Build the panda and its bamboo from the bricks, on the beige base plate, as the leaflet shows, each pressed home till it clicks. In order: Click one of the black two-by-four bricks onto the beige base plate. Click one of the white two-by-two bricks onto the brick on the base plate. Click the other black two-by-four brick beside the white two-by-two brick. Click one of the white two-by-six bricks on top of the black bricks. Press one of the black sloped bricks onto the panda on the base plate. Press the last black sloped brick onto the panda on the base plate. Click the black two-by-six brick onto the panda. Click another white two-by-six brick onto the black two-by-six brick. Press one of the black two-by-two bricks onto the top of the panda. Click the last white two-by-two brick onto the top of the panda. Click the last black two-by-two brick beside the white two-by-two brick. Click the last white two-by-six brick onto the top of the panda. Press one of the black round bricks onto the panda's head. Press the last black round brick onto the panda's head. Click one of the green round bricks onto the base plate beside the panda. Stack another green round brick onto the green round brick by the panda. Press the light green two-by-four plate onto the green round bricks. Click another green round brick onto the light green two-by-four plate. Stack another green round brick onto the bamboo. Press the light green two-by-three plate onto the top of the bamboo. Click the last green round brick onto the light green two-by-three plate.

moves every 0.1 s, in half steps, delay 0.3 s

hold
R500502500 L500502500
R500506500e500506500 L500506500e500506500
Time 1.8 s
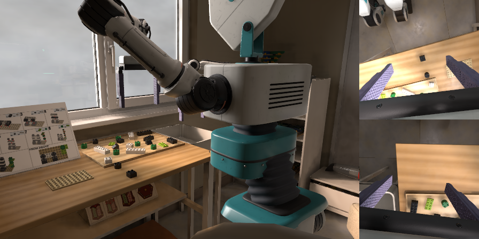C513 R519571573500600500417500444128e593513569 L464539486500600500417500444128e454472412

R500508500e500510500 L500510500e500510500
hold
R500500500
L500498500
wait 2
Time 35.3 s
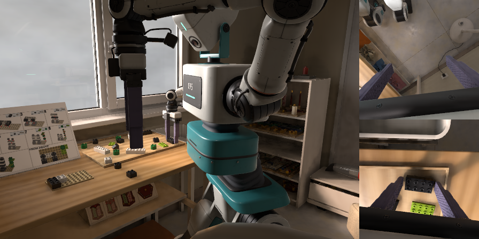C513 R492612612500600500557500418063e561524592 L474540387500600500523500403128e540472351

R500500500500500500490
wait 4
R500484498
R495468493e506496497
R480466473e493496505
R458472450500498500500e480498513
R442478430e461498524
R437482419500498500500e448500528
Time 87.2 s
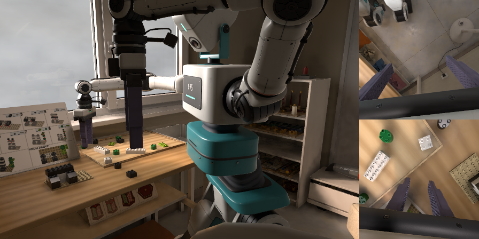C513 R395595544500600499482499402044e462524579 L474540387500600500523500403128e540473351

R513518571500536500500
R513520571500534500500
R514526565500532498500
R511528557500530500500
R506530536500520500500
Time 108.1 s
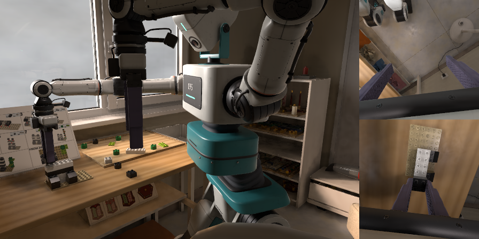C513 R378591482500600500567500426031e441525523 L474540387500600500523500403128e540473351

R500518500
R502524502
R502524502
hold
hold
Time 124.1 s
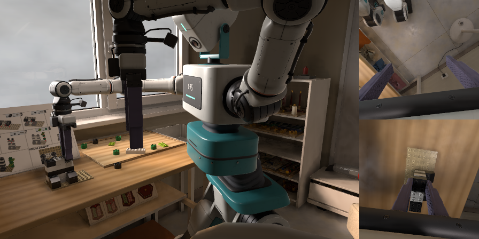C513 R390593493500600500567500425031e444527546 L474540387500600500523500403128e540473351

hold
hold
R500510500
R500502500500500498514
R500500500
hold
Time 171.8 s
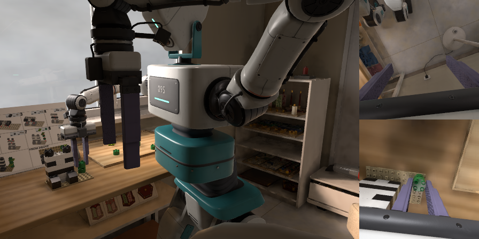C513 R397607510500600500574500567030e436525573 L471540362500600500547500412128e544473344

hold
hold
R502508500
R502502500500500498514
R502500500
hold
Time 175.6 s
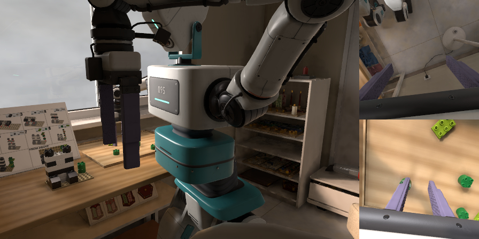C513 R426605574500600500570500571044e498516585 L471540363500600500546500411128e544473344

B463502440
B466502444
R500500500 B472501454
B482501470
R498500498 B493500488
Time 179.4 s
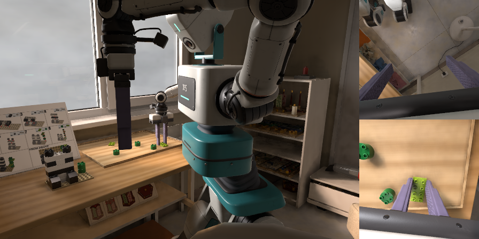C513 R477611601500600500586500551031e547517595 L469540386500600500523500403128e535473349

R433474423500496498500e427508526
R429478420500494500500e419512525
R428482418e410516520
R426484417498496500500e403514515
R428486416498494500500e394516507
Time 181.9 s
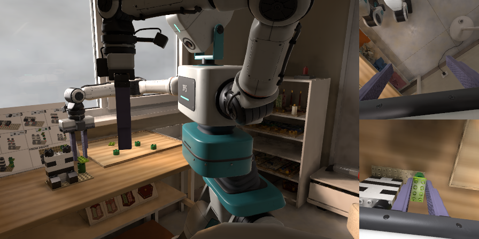C513 R397602510500600500575500567031e448530564 L469540386500600500523500403128e535473349

R500504500
R500510500500502500500
R500512500
R500514500
R500518500
R500524500
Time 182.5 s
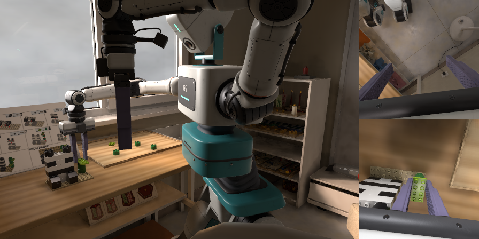C513 R397603510500600500575500566031e448531564 L469540386500600500523500403128e535473349

R500526500
hold
hold
R502514500
R502502500
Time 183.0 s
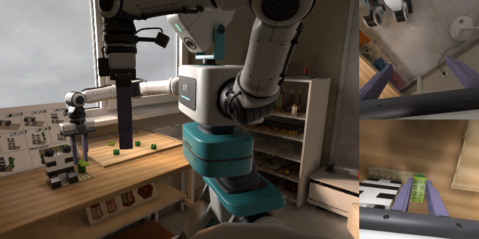C513 R396604510500600500575500566031e448531564 L469540386500600500523500403128e535473349

R502496500
R500490500
R500490500
R500496500
hold
hold
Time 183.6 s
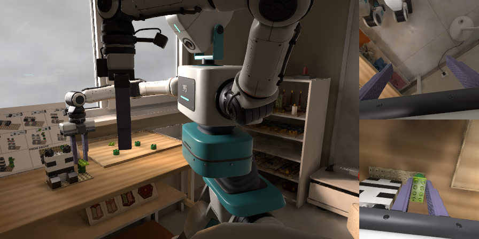C513 R397603510500600500575500566031e448531565 L469540386500600500523500403128e535473349

R502502500
R502504500
R500508500
R500512500
R500520500e502500502
R500524500
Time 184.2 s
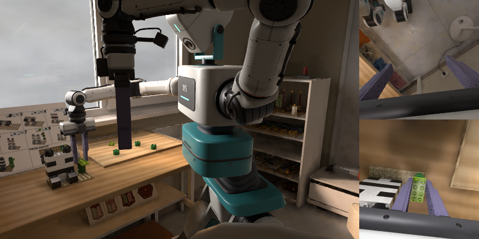C513 R397603510500600500575500566031e448531565 L469540386500600500523500403128e535473349

R500524500
hold
hold
R500510500
R500502500500500498513
R500500500
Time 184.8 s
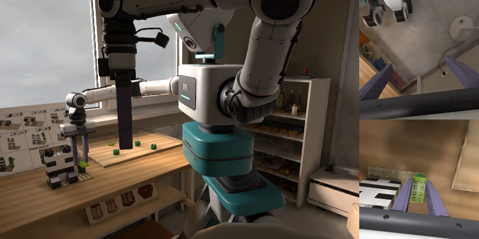C513 R397605510499600500575500566031e448531564 L469540386500600500523500403128e534473349

hold
hold
hold
hold
R500482500
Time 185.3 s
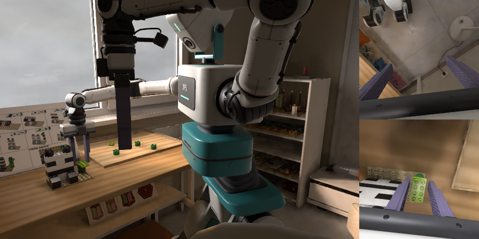C513 R397605510500600500575500566044e448531564 L469540386500600500523500403128e535473349

R503464506
R512460524500494500500
R522468547500490500500
R532478572500486500500
R540488587500484500500
R545496592500484500500
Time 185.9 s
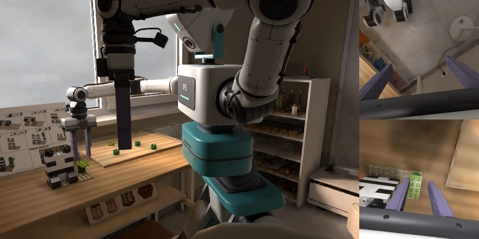C513 R399598515500600500572500569044e451528570 L469540386500600500523500403128e535473349

R545502594500484498500
R543506594500484498500
R543510592500482498500
R543516592502482500500
R542520588502484500500
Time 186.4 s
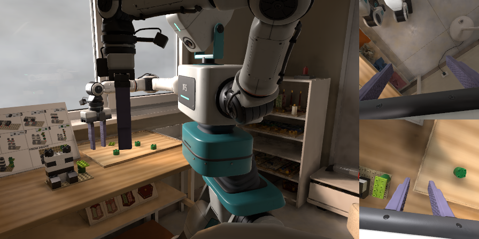C513 R411596540500600500561501579044e469527588 L469540386500600500523500403128e535473349

R536526573500484498500
R527530556500486498500
R514532534500492500500
R504526514500496500500
R501514504
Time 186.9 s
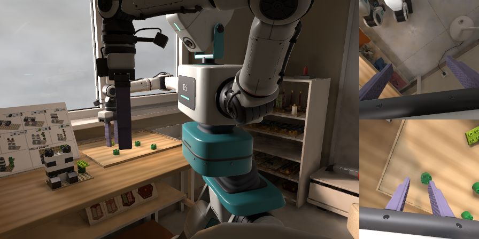C513 R421602561500600500548500588044e486526597 L469540386500600500523500403128e535473349

R500504500
hold
hold
R500512500
R502524500
R502530500502502500500
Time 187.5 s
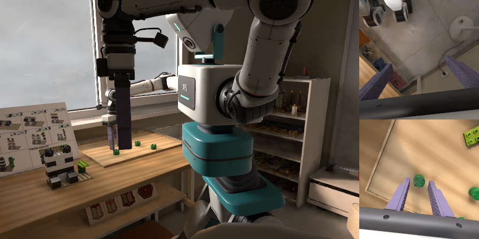C513 R422606563500600500546500589044e487526598 L469540386500600500523500403128e535473349

R500530500
R498518500
hold
R500500498
R500500498498500502460
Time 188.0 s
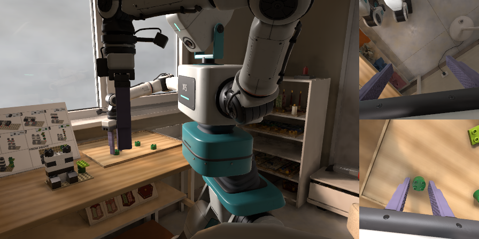C513 R422613563500600500547499588044e486527597 L469540386500600500523500403128e535473349

R500500500500500500460
R500500500500500500460
hold
hold
R500500502500500500490
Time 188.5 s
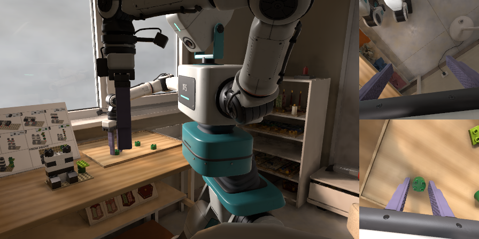C513 R422613563500600500547500588044e486527597 L469540386500600500523500403128e535473349

R500500502500500500490
R500500500500500500490
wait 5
R500480498
R497460492
R485450470500506500500
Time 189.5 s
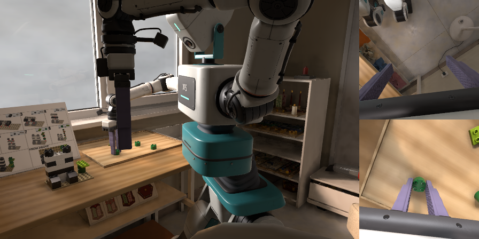C513 R422613563500600500547500588030e486527597 L469540386500600500523500403128e535473349

R473450442500512498500
R463454421500516498500e434500470
R460462411500516500500e427496461
R455466408500516500500
R455470406500518500500
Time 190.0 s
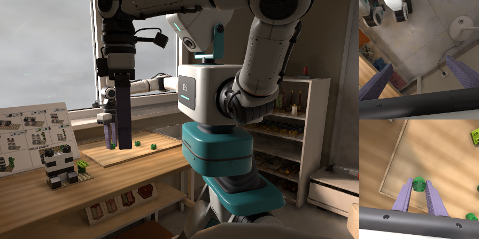C513 R416600552500600500554500584030e478527594 L469540386500600500523500403128e534473349

R454474404500518500500
R456480404500518502500
R456486404500518502500
R458494412500516502500
R467510432498512500500
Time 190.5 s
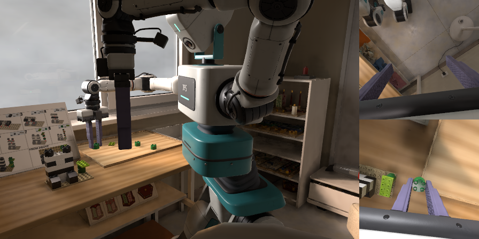C513 R404593526500600500567500574030e458526578 L469540386500600500523500403128e535473349

R479526455498508502500
R489534480498506502500e489504483
R497530494e495504493
R500518500
hold
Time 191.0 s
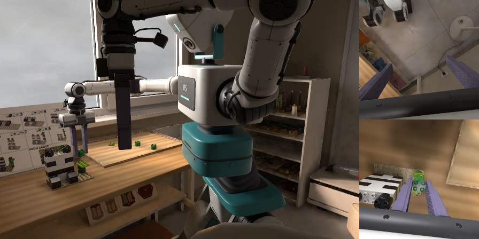C513 R397597510500600500575500567030e448528565 L469540386500600500523500403128e535473349

hold
hold
R500504502
R500508502
R500512502
R500514500
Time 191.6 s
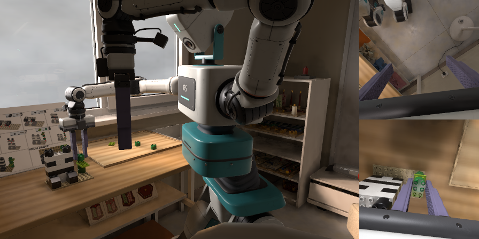C513 R397599510500600500575501566030e448529565 L469540386500600500523500403128e535473349

R500518500
R500522500
R500524500
R500520500502498498500
hold
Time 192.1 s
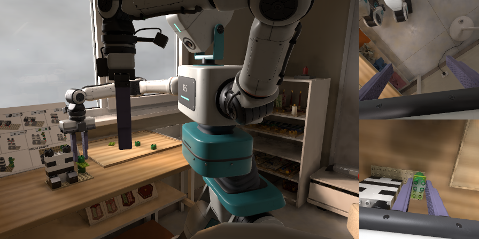C513 R397602510499600500575501566030e448530565 L469540386500600500523500403128e535473349

hold
R500510500500500500500
R500502500500500500514
R500500500
hold
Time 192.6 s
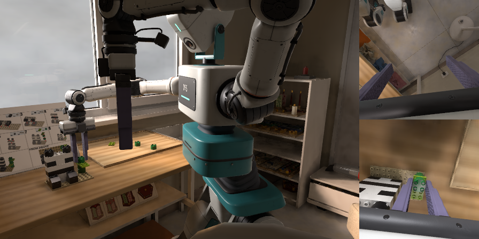C513 R397602510500600500575500567030e448530565 L469540386500600500523500403128e535473349

hold
hold
hold
R500478500
R503454506
R512438524
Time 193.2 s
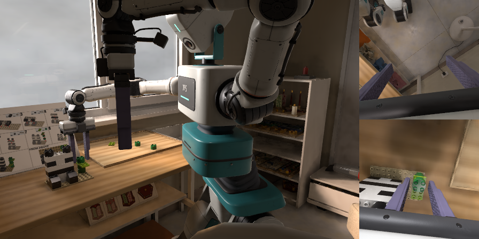C513 R397602510500600500575500567044e448530565 L469540386500600500523500403128e535473349

R526436549
R538450573
R548470588
R551486595500502498500e566490573
R552498599e576492569
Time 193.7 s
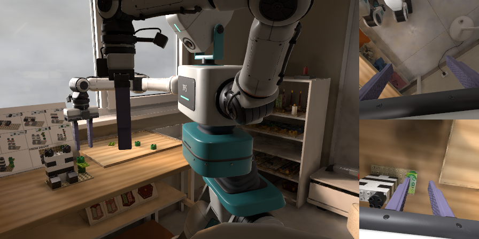C513 R402588520499600500575500567044e454525574 L469540386500600500523500403128e535473349

R554506599500502498500
R554512599
R552516597502502498500
R552518597
R552520597
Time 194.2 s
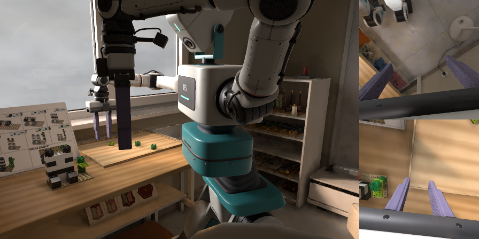C513 R416587546499600499575501566044e476524593 L469540386500600500523500403128e535473349

R552524597500502500500
R551526595
R551528595
R549530595502502500500e571498511
R549532591
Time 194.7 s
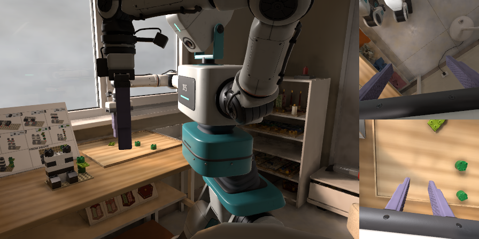C513 R430593573500600500576500565044e500523602 L469540386500600500523500403128e535473349

R543536578500502500500
R535538565
R520534539
R509528517
R503516506502502500500
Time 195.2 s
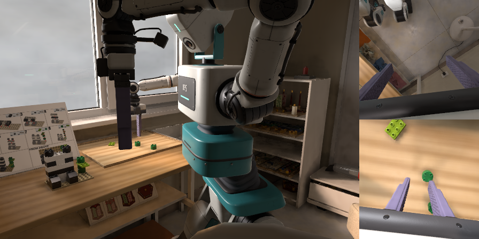C513 R442602595500600500577500564044e516522603 L469540386500600500523500403128e535473349

hold
hold
hold
R500510500
R500522498
